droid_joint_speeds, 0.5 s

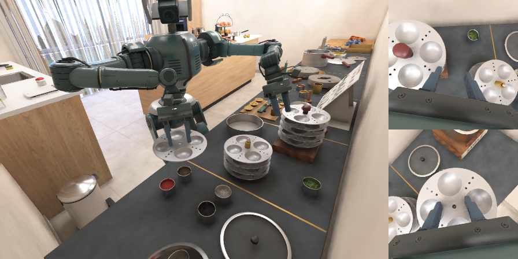R joints 104 59 -106 125 -115 82 89, 456 -258 987, 44 -17 -88, -34 -94 1, 52. L joints 85 45 -84 105 -116 77 58, 549 178 984, 47 -4 -88, -7 -100 1, 52. Torso joints 397. Base. Camera 925 -500 1350, -72 46 -52, 58 81 -7

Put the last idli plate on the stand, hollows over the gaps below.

[-0.07, -0.65, 0.08, -0.37, 0.08, -0.19, -0.23, 0.62, 0.00, 0.00, 0.00, 0.00, 0.00, 0.00, 0.00, 0.53, 0.000, 0.000, 0.000, 0.000]
